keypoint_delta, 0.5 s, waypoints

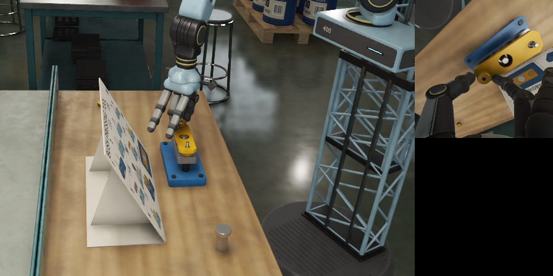R -5 795 1527, 0 100 1, -47 0 -88, 36, tips 0 -31 176, 30 123 158, 0 28 178, -30 125 157. Camera 928, 4 49 87, 100 -9 0

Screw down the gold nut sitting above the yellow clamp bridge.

R500499500496500489504500511t500506500i500502498m500495500r500500500
